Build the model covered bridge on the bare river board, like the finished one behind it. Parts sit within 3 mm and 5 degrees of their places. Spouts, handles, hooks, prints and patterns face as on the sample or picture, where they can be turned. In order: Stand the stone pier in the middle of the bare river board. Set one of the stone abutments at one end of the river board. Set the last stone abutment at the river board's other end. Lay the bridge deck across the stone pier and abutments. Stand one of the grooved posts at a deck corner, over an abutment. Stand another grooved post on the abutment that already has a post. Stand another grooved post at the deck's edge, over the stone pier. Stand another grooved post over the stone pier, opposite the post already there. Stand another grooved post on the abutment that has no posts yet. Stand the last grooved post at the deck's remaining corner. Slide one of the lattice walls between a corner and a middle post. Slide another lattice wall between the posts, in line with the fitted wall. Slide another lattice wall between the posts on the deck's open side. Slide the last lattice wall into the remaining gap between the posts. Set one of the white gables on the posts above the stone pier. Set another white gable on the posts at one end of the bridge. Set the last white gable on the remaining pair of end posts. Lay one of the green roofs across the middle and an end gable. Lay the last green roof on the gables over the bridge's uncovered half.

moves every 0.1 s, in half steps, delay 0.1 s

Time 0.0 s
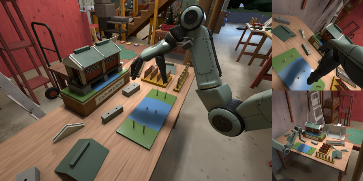C536 R511574372500600500403500523115t519487648i527625649m505626650r484626645e573581322

hold
E500491
E500473
E500456
E500454
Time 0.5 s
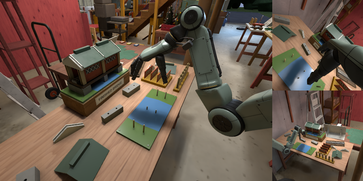C536 R511574372500600500403500523115t519487648i527625649m505626650r484626645e573581322

E500468
hold
hold
hold
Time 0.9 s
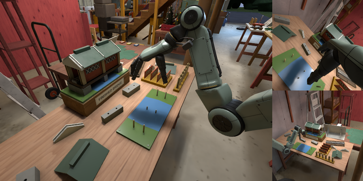C536 R511574372500600500403500523115t519487648i527625649m505626650r484626645e573581322

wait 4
Ri501500500r500496501
Ri502500500m501500500r500473498
Ri503500500m502500500r501432476
Rm503500500r502430446
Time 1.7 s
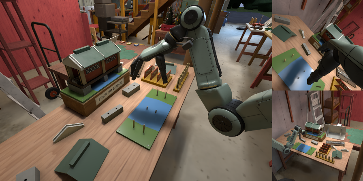C536 R511574372500600500403500523115t519487648i528625649m505626650r484618646e573581322

Rr503455439
Rr502488458
hold
hold
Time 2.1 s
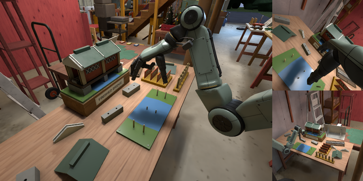C536 R511574372500600500403500523115t519487647i530625649m508626650r486548585e573581322

R492506499498504501500t500502501i500495501m500498500
R480512499497506503500t500506501i500492501m500494500
R469520495496510501500t500509501i500489500m500491500
R459526496494514502500t500511501i500490500m500489500
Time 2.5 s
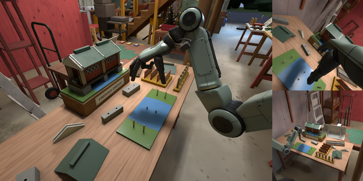C536 R509575372499600499403499525114t519489648i530620650m508623650r487549580e572581321

R449530494493518504500t500509501i500490500m500489500
R445534495491520505500t500506500i500490500m500489500
R441536493492522507500t500504499i500489500m500489500
R441538493492522507500t500503498i500489500m500489500
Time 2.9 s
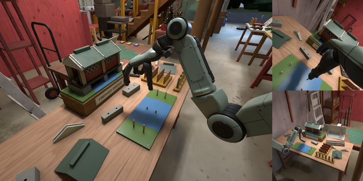C536 R498582371497600493407500538087t520502651i530607650m508610650r487549580e570582317

R442538492492522507500t500506499i501489500m500489500
R441536493492522507500t500508500i500489500m500489500
R441536493491520508500t500510500i500495500m500489500
R442536495491520508500t500511500i500495500m500495500
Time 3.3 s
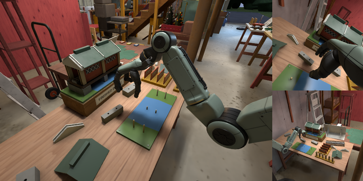C536 R484590369491599487415499553068t520507649i531593650m508596650r487549580e567583313

R448536495491522505500t500511500i500496500m500495500
R455534494491522505500t500511500m500497500
R463534495494516505500t500502500r500500499
R472538495498510504500t500511498i500493498m500493498r500500497
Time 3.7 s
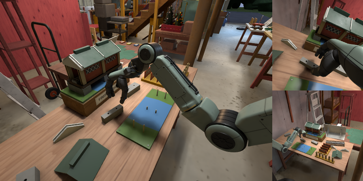C536 R472598367485597481425501566048t520520649i531587650m508588650r487549580e564583311

R482542497t500501500i501500500m500499500r500500499
R492542499t500501500i500501500
R497534500t500499501i500504501m500503501
R500524500r500500501
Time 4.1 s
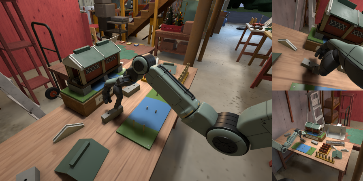C536 R468607367483597481428500569041t520525648i531585650m508585650r487549579e564584308

Rt500501500
hold
R500500500
hold
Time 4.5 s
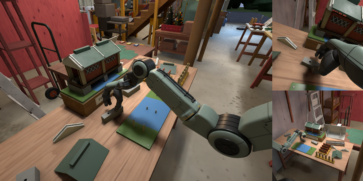C536 R468611367482597481428500569042t520525649i531587650m508587650r487549580e565584308

hold
hold
R500516500
R500532503t500502500i500498500m500498500
R498540501t500505500i500495500m500495500
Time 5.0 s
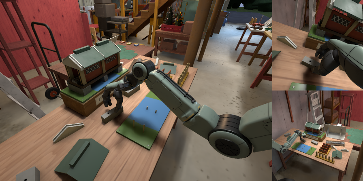C536 R468613367482597481428500569042t520525649i531587650m508587650r487549580e566584307

R500540500i500495500
R502532499t500504500i500495500m500495500
R502520499t500504500i500495500m500495500
R500508500t500504500i500495500m500495500
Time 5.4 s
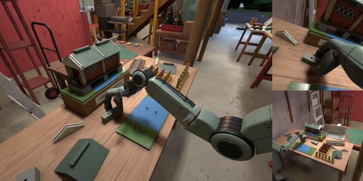C536 R468621367482597481428500569031t520531649i531581650m508581650r487549580e567585306

Rt500504500i500495500m500495500
Rt499501500i500494500m500495500
Rt500505499i500497499m500498499
Rt501517495i499493497m500494497r500500497
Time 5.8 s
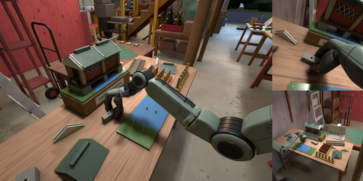C536 R468621367482597481428500569025t520532649i531576651m508576650r487549580e567586306

Rt503529491i498489496m499489495r500500496
Rt503531489i498487495m499487494
Ri498485495m499486494r500500497
R500496500t503529490r500500497
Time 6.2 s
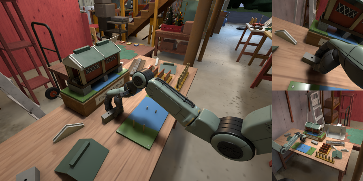C536 R468622367482597481428500569022t520535648i531576650m508576650r487549576e567586306

R500480500r500500497
R503460500r500501497
R517450501500506500500r500501497
R531452505500512500500
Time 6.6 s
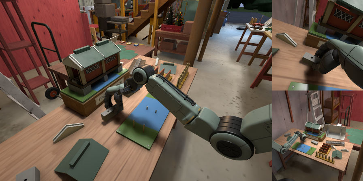C536 R468616367482597482428500570022t520535648i531576650m508576649r487549572e567585307

R532466504500522500500r500501497
R531482502499530498500
R535492501499534498500
R542492503500536500500r500501498
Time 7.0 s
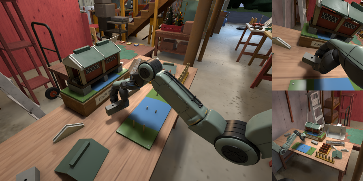C536 R476609368479597485443500582022t520535648i531576650m508576649r486551569e570587304

R546492504500536500500
R548492503500536500500
R548492503499534498500
R546492504499534498500
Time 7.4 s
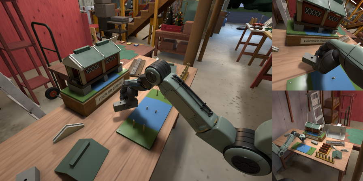C536 R486607369475596492468500595022t520535648i531576650m508576649r486551567e575590299

R546492504500536500500
R546492504502536499500
R546492504500536497500
R545492503499534498500
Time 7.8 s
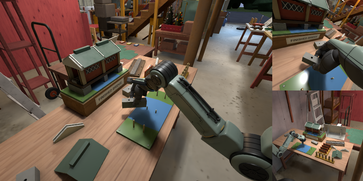C536 R496606371473596499495500600022t520535648i531576650m508576649r486551567e578592295

R545492503499534498500
R545492503499536498500
R545494503500536497500
R544494504500536497500
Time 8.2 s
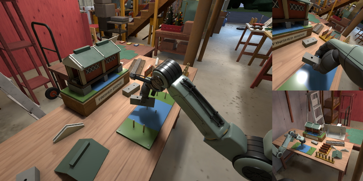C536 R507604372474596506522500597022t520535648i531576650m508576649r486551567e579592294

R538494504499534498500
R530500503499532498500
R528514502499526498500
R530528503499518498500
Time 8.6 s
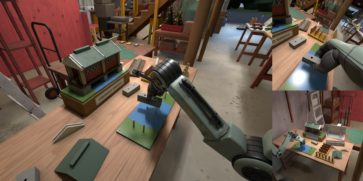C536 R515603373476596512546500589022t520535648i531576650m508576649r486551567e578592294

R521534503
R508532501502502499500
R503518500
R500506500
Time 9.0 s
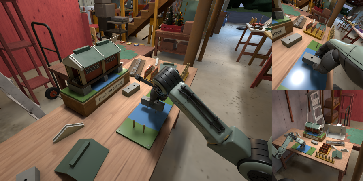C536 R519610373478597513552500586022t520535648i531576650m508576649r486551567e582593292

hold
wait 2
R500504500
R497510500
R497514500
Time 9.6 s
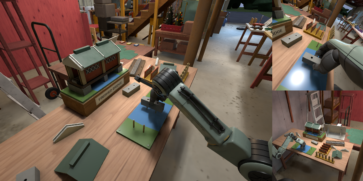C536 R519611374478597514551500586022t520535648i531576650m508576649r486551567e582593291

R500514500
R500512500
R500510500
hold
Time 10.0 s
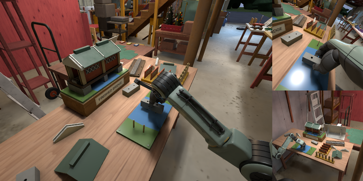C536 R518614374478597514552500586022t520535648i531576650m508576649r486551567e583593291

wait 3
Rt504529490
hold
hold
R500510500
R500518500
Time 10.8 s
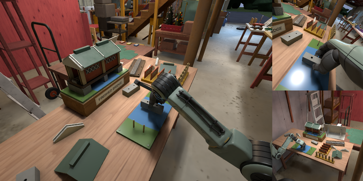C536 R518615374478597514551500586022t520535648i531576650m508576649r486551567e583593291

R502518499
R500514500
R500508500
hold
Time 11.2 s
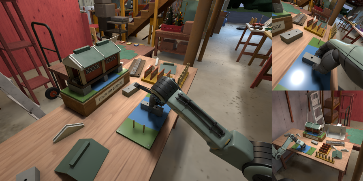C536 R518619374478597514551500586022t520535648i531576650m508576649r486551567e584594290

R502502499498500501500
hold
R500502500500500500500
hold
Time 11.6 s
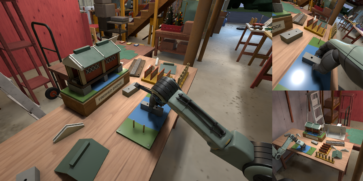C536 R518619373477596513551500586022t520535648i531576650m508576649r486551567e584594290

hold
Rt502515496i499492498m500493497
R500500500t500499500i500499500m500499500
Ri500501500m500501500
hold
Rt500500499i500501500m500501500
Ri500501500m500501500
Rt500496500i500505500m500505500r500500501
Rt500493501i499509500m500509500r500498506
Ri499507500m500507500r500497508
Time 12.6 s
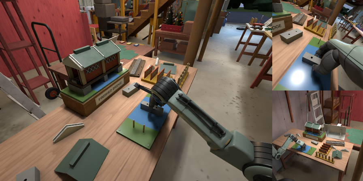C536 R518619373477597513551500586028t520532648i531579650m508579650r486551567e584594290

Rt500497500r500497508
Rr500499506
Rr500500504
Rr500500503
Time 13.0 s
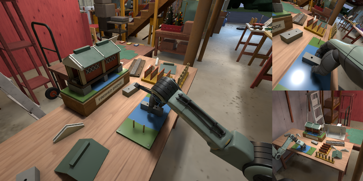C536 R518619373477597513551500586040t520526649i530586650m508586650r487548577e584594290

Rr500500502
hold
hold
R500488500
R500470500
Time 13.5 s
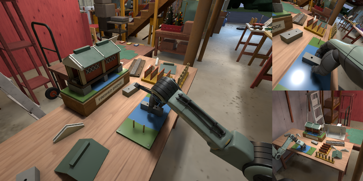C536 R518619373478597513551500586040t520527648i530586650m508586650r487548580e584594290

R497448505t500496500i500504500m500504500
R492426515t500492500i500507500m500507500
R487432522500492497500t500489500i500510500m500510500
R486464523500478494500i500508500m500508500
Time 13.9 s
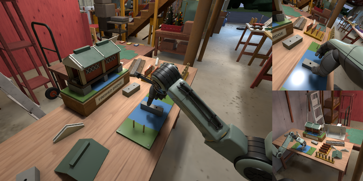C536 R517605376477596513551500586050t520522648i530591650m508591650r487548580e580592293

R483486526500468494500
R481494533502466493500
R479498537502464493500
R476500540502464493500
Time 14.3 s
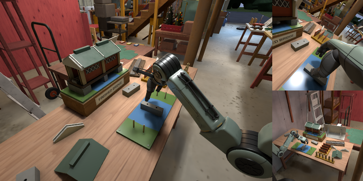C536 R514602381480598509532498595063t520515648i530597650m508597650r487548580e577591298

R475498541503466495500
R476498542502466496500
R476498542500464494500
R475500541502464493500
